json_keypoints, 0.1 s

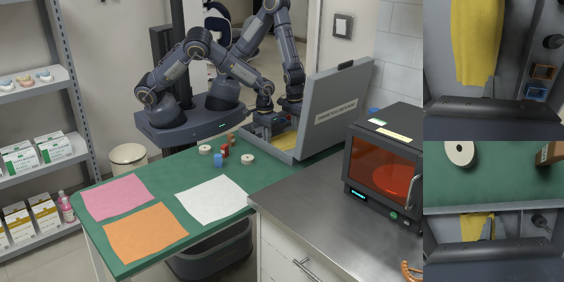R 405 131 26, 9 0 -100, -100 -3 -9, 7. L 400 292 27, 9 0 -100, -100 -4 -9, 2. Base. Camera 1492 -767 804, -76 44 -48, 53 84 -6
{"right": {"points": [394.7, 130.6, 145.5, 418.8, 131.3, 27.2, 391.8, 130.4, 24.8]}, "left": {"points": [389.0, 291.8, 146.8, 388.8, 291.5, 26.2, 410.7, 292.4, 28.2]}, "base": [0.0, 0.0, 0.000]}

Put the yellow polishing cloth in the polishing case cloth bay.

{"right": {"points": [391.6, 130.4, 146.7, 417.2, 131.1, 28.5, 387.2, 130.1, 25.9]}, "left": {"points": [386.9, 292.4, 146.8, 381.5, 291.8, 25.9, 413.4, 292.8, 28.7]}, "base": [-0.1, -0.1, 0.000]}
